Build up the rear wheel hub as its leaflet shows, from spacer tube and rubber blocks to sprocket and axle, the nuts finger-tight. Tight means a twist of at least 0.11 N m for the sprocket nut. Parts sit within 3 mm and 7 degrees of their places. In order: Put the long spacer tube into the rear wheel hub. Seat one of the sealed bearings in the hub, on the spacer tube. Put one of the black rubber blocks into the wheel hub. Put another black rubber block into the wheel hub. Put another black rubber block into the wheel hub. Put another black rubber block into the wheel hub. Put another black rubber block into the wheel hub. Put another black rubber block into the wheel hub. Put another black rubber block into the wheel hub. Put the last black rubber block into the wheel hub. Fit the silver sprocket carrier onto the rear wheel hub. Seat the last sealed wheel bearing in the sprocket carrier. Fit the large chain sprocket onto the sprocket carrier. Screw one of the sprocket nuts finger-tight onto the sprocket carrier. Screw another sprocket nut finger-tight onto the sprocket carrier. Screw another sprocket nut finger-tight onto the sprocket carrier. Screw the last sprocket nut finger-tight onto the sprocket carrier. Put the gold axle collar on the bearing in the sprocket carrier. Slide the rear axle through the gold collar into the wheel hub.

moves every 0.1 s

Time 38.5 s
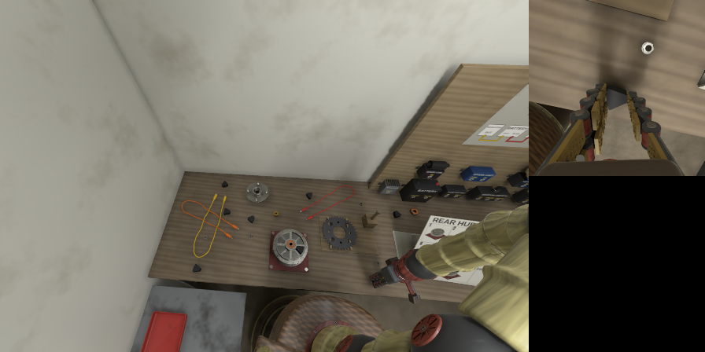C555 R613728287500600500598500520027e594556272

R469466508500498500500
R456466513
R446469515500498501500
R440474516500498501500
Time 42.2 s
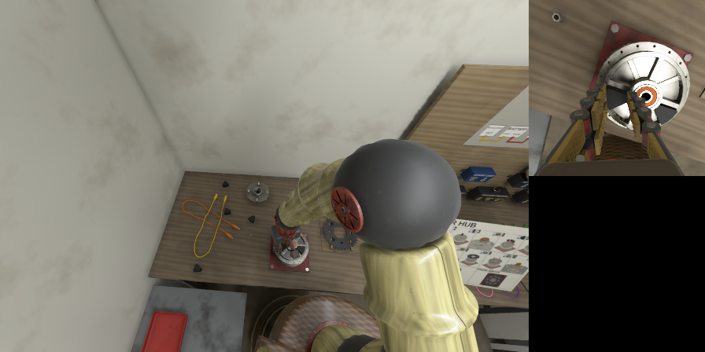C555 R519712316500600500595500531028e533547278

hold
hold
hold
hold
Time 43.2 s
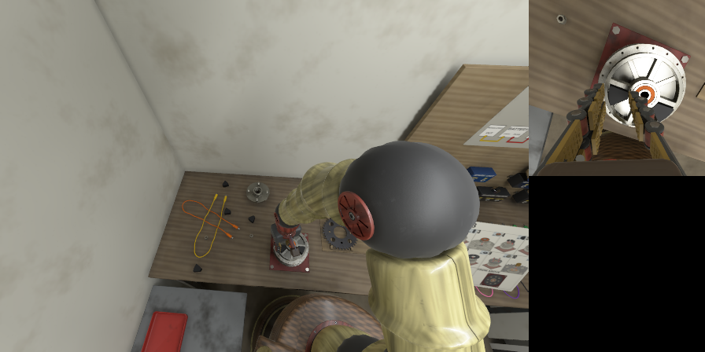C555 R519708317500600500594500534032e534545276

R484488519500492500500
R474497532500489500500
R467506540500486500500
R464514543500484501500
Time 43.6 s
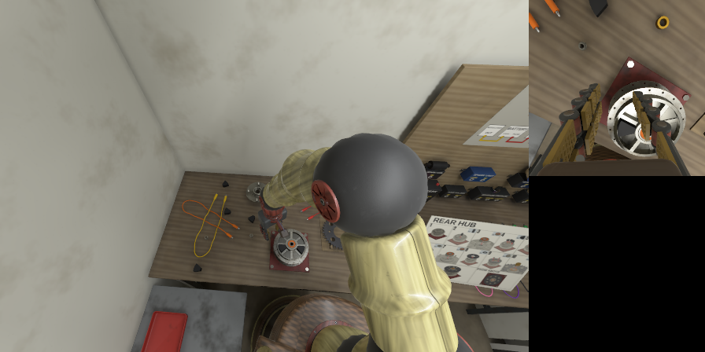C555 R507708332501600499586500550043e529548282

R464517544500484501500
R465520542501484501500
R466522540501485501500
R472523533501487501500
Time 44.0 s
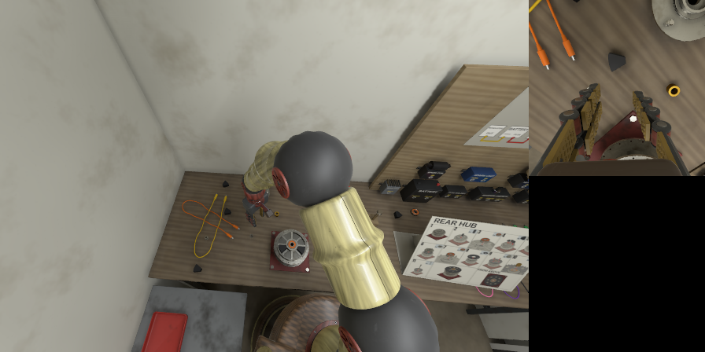C556 R492718350501600499573500569043e519561296

R480522524501489501500
R489518513502493501500
R496512505
R499505501501499501500
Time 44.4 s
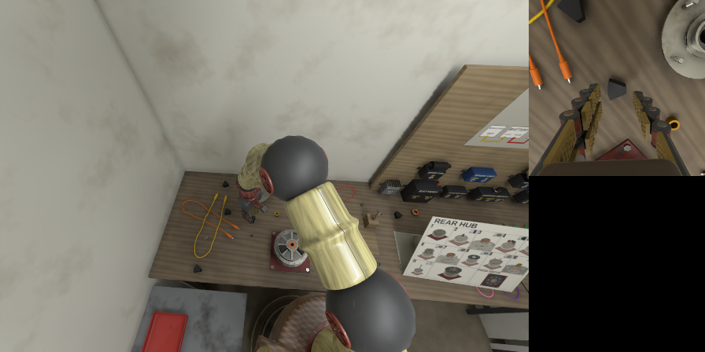C556 R488726356501600499567500575043e514569303

hold
R501498499
hold
hold
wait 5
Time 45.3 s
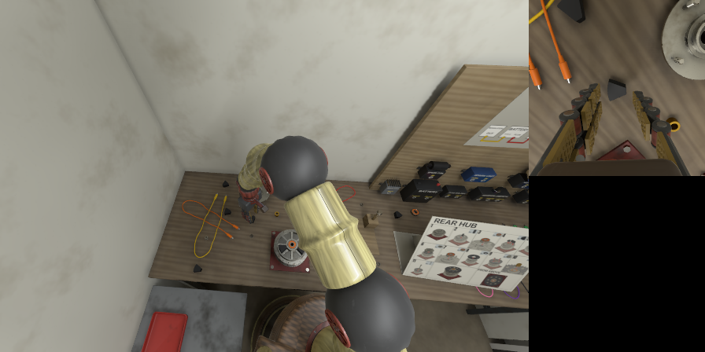C556 R487726356500600500566500575043e514570303

R501505498
R501513498
R500515498
R500512500
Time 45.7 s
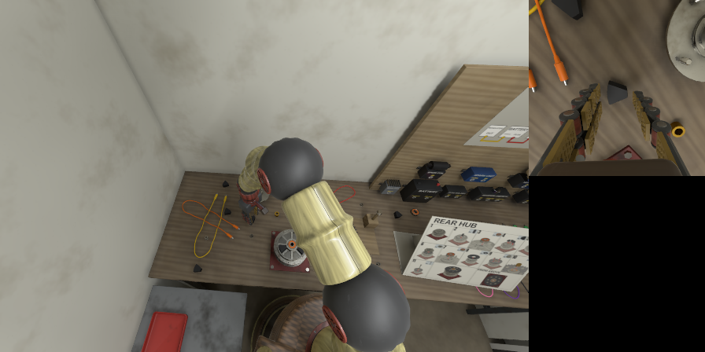C556 R487731356500600499566500575043e513573305

R500505499
R501501498
hold
R501498499501500500460
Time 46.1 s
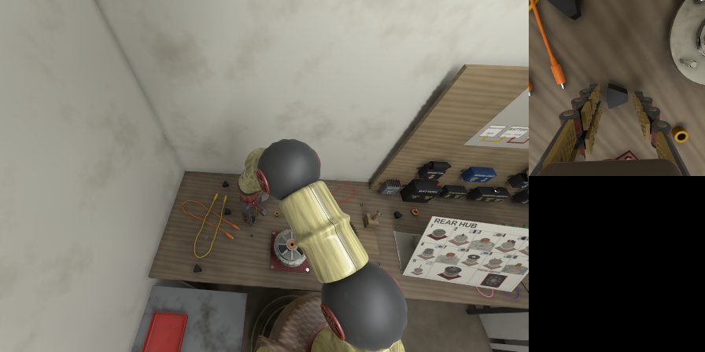C556 R487732356500600500566500575043e513575306

R501499499501500500460
R500499499500500500460
hold
R500498499500500500460
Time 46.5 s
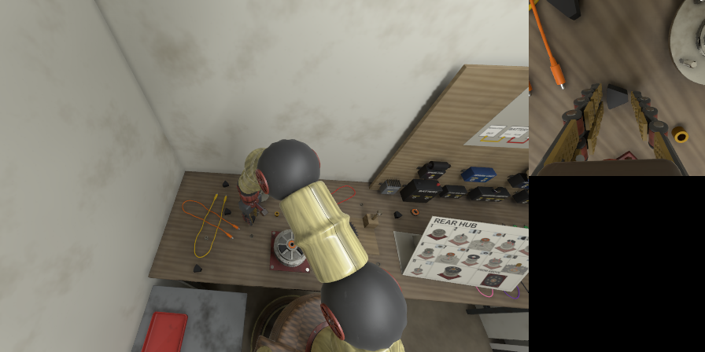C556 R487733356500600500566500575035e513575306

hold
hold
hold
R501498499
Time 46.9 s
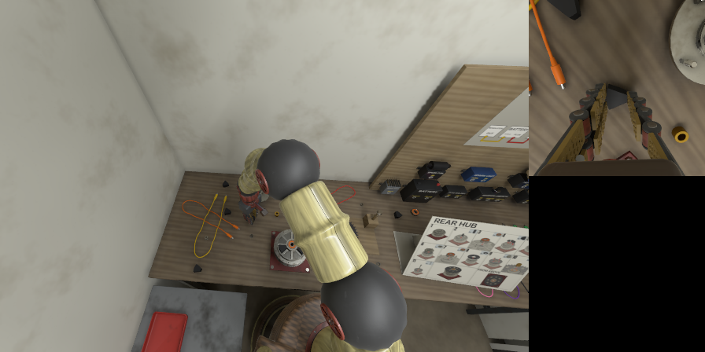C556 R487733356500600500566500575028e513575306

hold
hold
hold
R501491498
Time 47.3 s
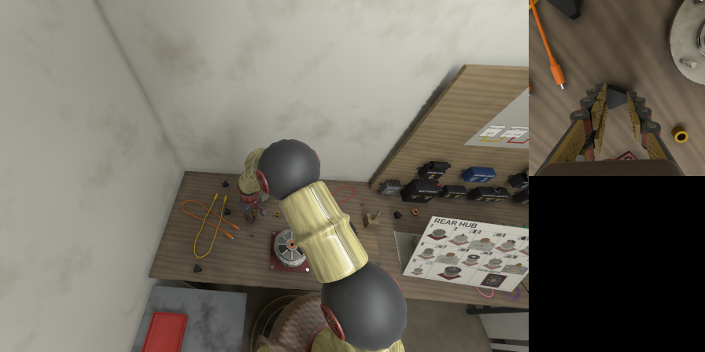C556 R487732356501600500566500575027e513575306

R502482497500499500500
R507470492500497501500
R513463484500496500500
R522461473500495500500
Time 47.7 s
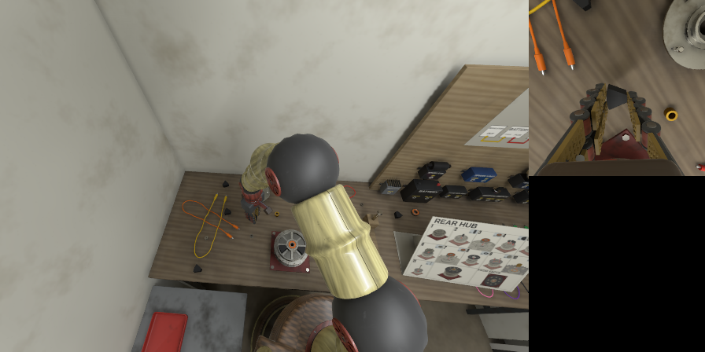C556 R491720351500600501563500578027e517565299

R528463465499494500500
R533467459499494500500
R535471457499494499500
R537476456499494499500
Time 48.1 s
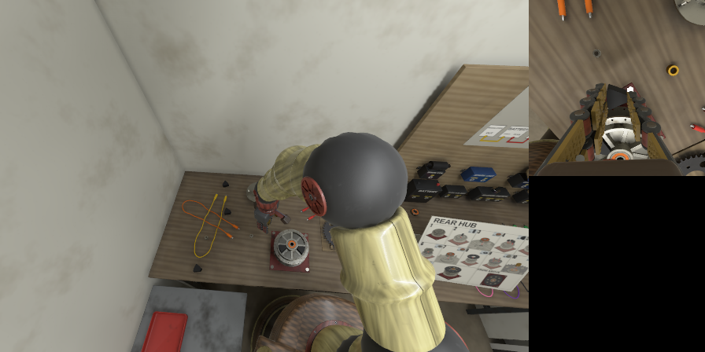C556 R505707334499600501555500583027e527550285

R537479455499494499500
R537484454499494499500
R536490456499494499500
R530500463499495499500
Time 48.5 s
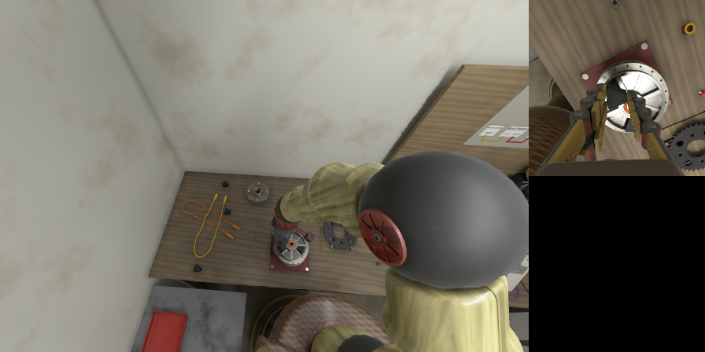C555 R520702316499600501548500588027e536541270

R522509473499497499500
R513513484499498499500
R505512493
R502507497
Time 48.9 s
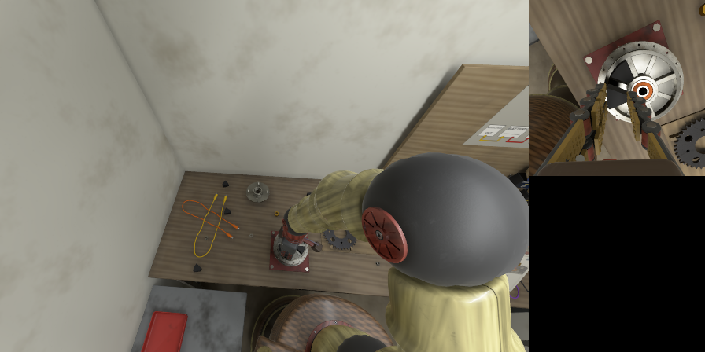C555 R524707311500600500546500589027e538542270

R501501498
hold
hold
hold
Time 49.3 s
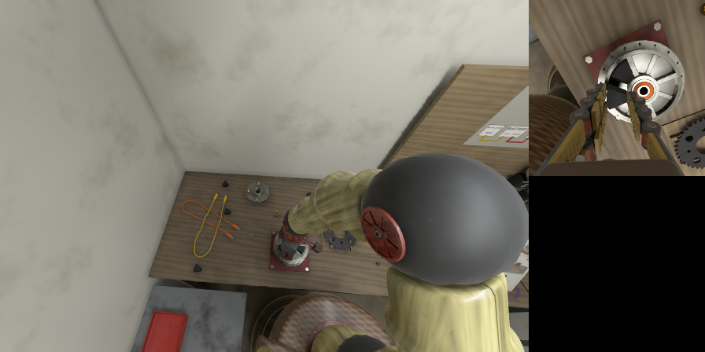C555 R525707311500600500546500589027e538543271

hold
hold
hold
R501503499
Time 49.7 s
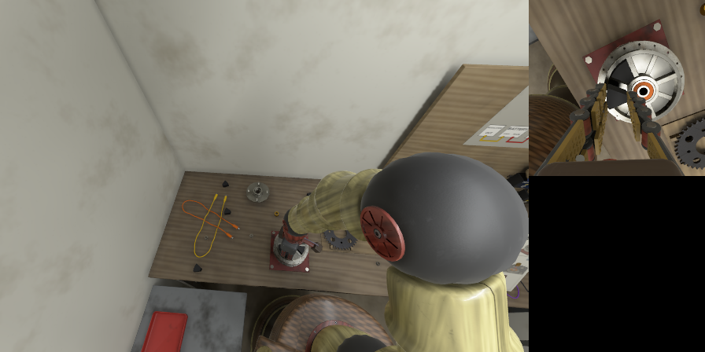C555 R525707311500600500546500589027e538543271

R501508498500499500500
R501509499
R501508499
R501504498
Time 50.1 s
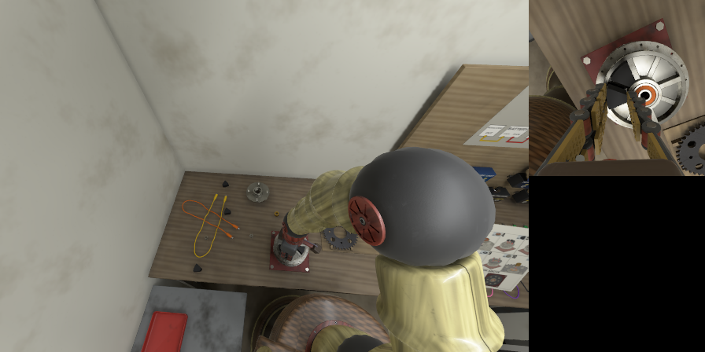C555 R525712310500600500545500589027e537545274

hold
hold
R501498498500500500510
R501499498500500500505
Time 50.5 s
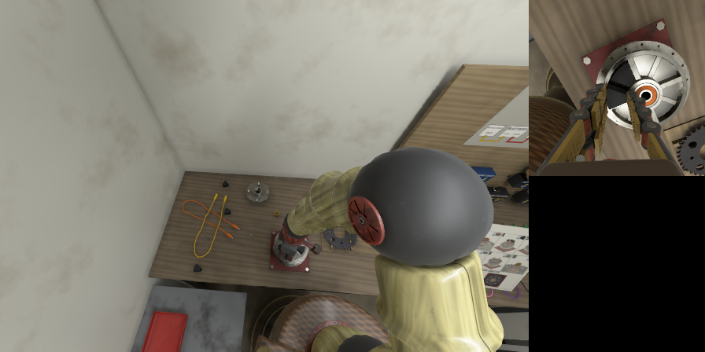C555 R525712310500600500545500589027e537545275

R501499499
hold
hold
hold
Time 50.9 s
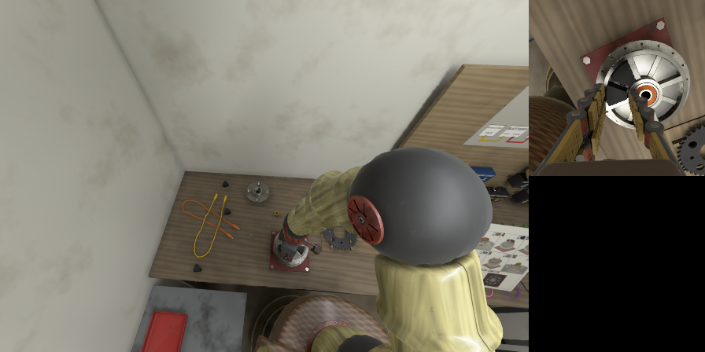C555 R525712310500600500545500589032e537545275

hold
hold
R501489499500500500511
R504479500500499500500
R516470505500496500500
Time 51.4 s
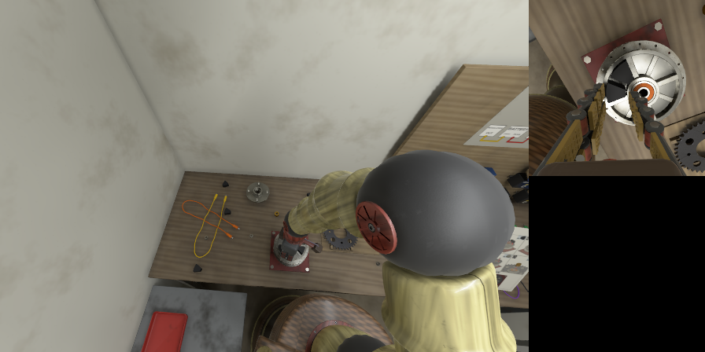C556 R526708310500600500544500590032e538543271

R531467510500494500500
R546471516500493500500
R556477521500492500500
R561484523500491499500
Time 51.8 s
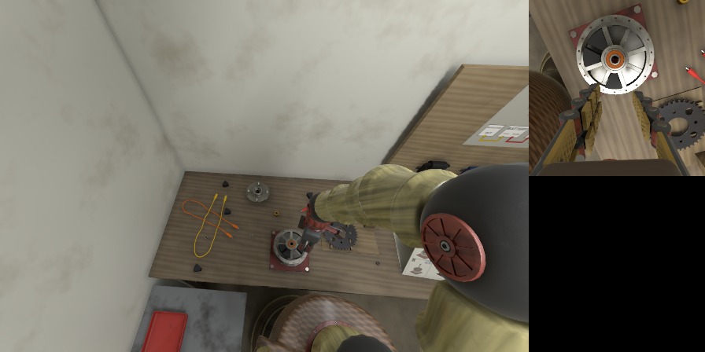C555 R543696318499600500535500594043e548537264

R563489523500491499500
R564493523500492499500
R564495523500492498500
R564497522500491498500
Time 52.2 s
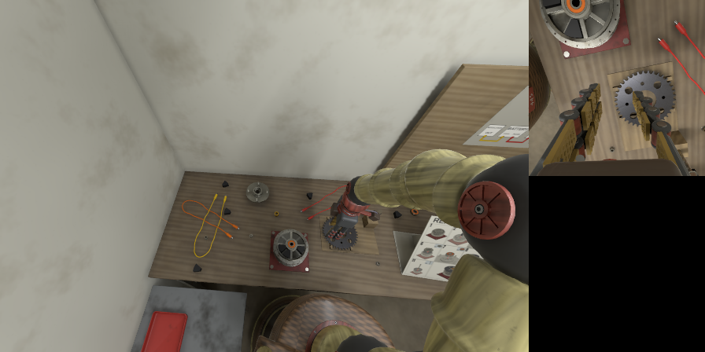C555 R570693327498600500523501597043e559539268

R565498522501491498500
R565499523501492498500
R565500523500492498500
R564502523500491498500
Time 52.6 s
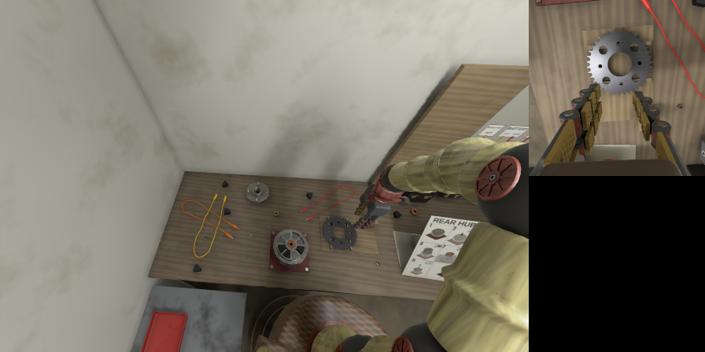C555 R597693337499600500510501599043e571543276

R564504522501491499500
R564506522501492499500
R564508522501492498500
R563512523500491498500
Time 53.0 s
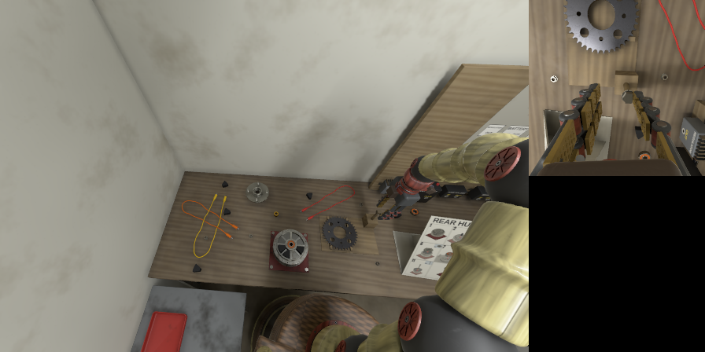C556 R624695347499600500498500600043e585552285

R562516522500491499500
R560522521501492499500
R557528520501492499500
R549537517501491498500
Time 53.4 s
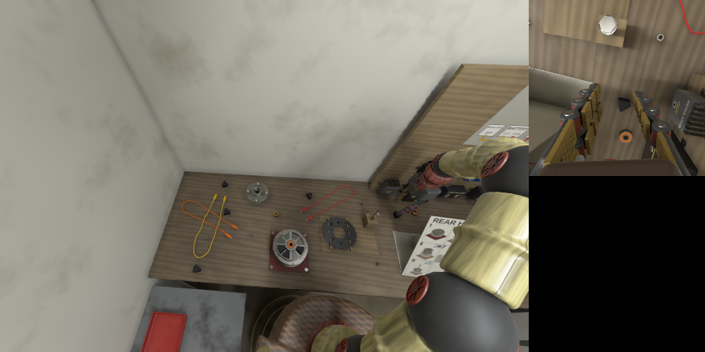C556 R650705356498600499485501599043e601567294

R540543515501492498500
R525542509501494499500
R513535504501496499500
R504523501
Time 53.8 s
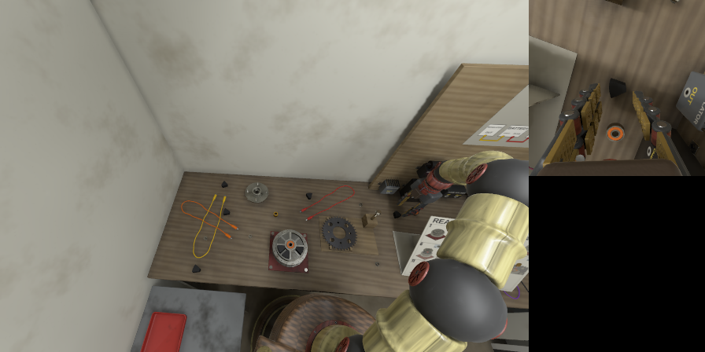C556 R662722360498600499476501597043e610583300

R500514500
R499506500
hold
hold
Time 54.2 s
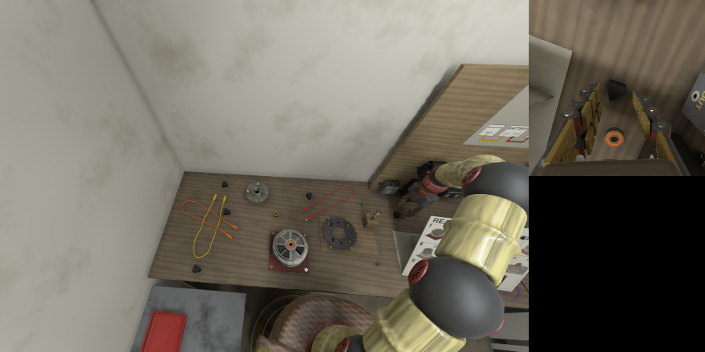C556 R663726361499600500475500597043e612586302

hold
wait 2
R497498500
hold
hold
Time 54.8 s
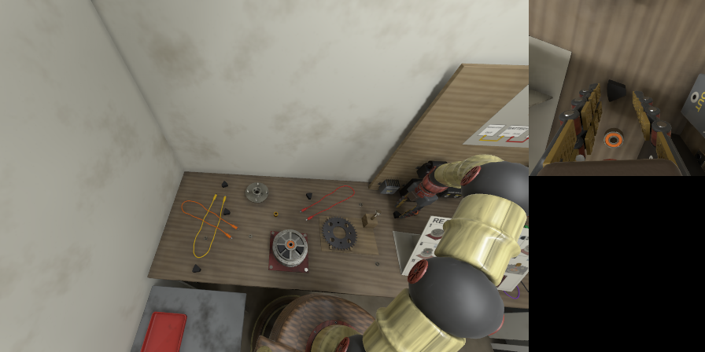C556 R662726361500600500475500597043e612586302

R498498499
hold
hold
R499504499
R499511499500499499500
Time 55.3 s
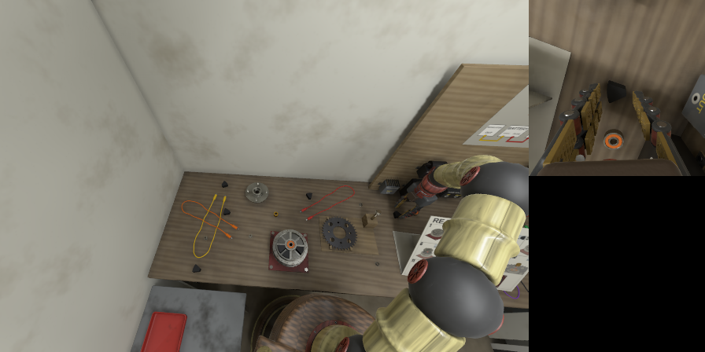C556 R662728361500600500475500597043e612587302

R499515498
R498512499
R499506499
hold
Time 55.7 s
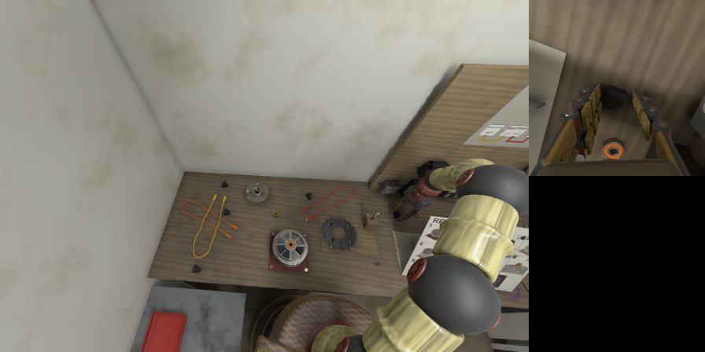C556 R662733360500600500475500597043e612590303

R499498499
R498498500501500500460
R498499500501500500460
R499499499500500500460
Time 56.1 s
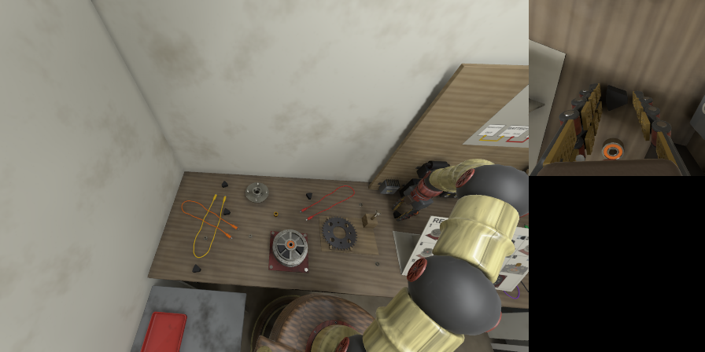C556 R662733360500600500475500597043e613590303

hold
R499498500500500500460
hold
hold
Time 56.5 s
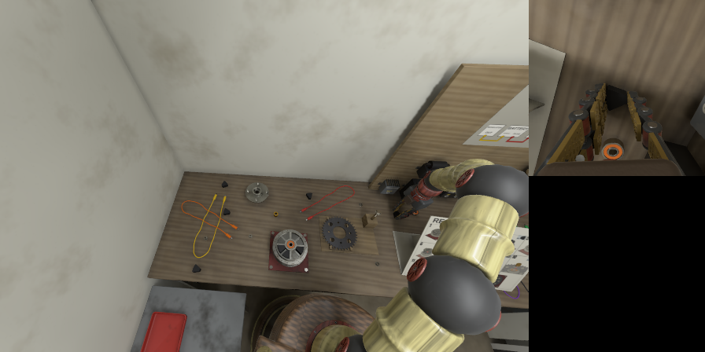C556 R662733360500600500475500597028e613590303

R499498499
hold
hold
hold
hold
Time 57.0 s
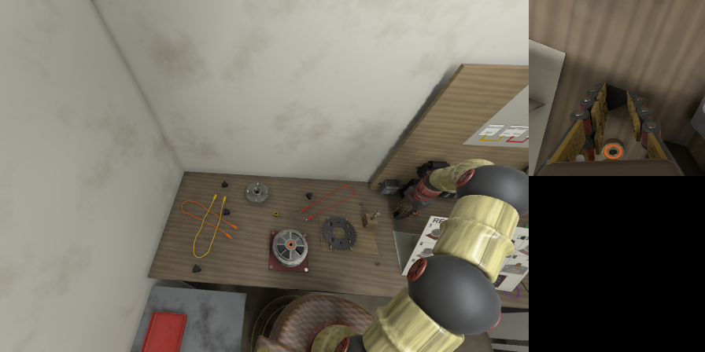C556 R662733360500600500475500597027e613590303

R499490499
R498479499
R495464498
R490453496
